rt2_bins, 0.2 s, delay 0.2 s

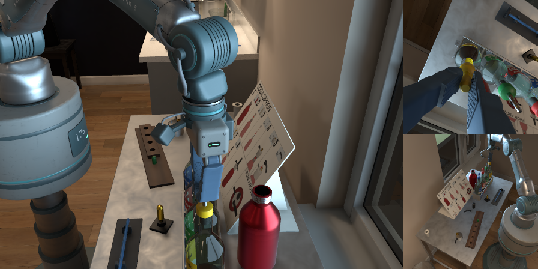R 563 -478 313, 0 0 -100, -29 96 0, 14. Base. Camera 582 -978 707, -4 87 -50, 100 3 -1

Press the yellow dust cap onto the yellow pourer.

0 128 128 130 128 128 128 254 128 128 128
